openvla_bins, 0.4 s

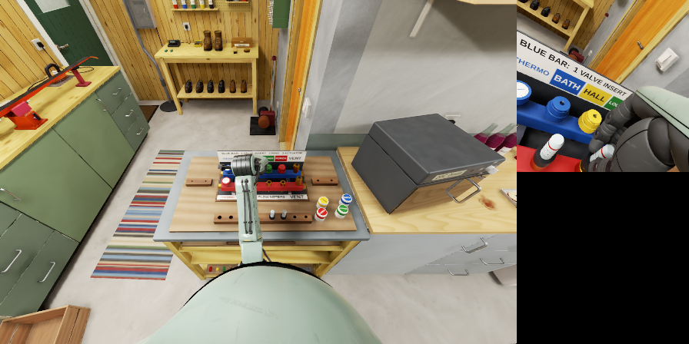R -17 21 858, 2 60 80, 33 -76 56, 7, tips 19 43 149, 31 67 150, 8 70 150, -13 50 71. Base. Head 7 49. Camera 1680, 0 -66 -75

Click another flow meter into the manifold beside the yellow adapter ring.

128 131 131 128 128 128 0 129 129 128 128 128 128 128 128 128 128 129 127 128 128 128 128 128
